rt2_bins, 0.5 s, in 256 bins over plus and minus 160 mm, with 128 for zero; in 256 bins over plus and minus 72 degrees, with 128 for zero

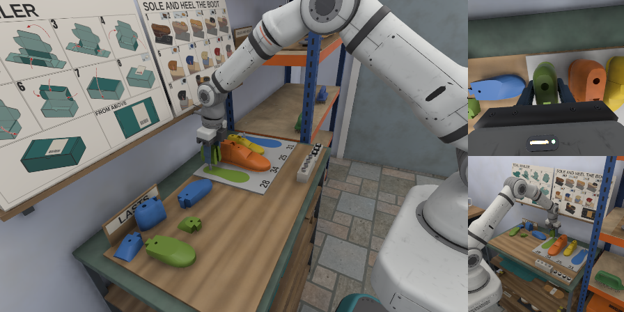R 711 106 77, 13 3 -99, 25 -97 0, 44. Base. Camera 145 565 501, 61 -61 -51, -73 -68 -7

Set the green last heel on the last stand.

0 128 128 123 128 128 127 174 128 128 128
